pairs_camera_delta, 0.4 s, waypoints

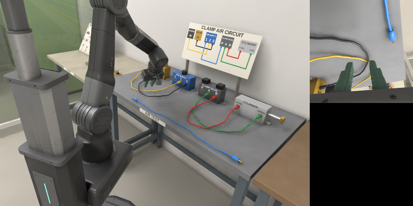R -35 -105 1245, -24 48 84, -92 16 -36, 29. Base. Camera 603, 4 -88 -48

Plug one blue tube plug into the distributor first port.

position x=-48 y=+17 z=-24 rotation rx=+0.0 ry=-15.3 rz=-7.9 | base forward=+0 left=+0 turn_left=+0.0
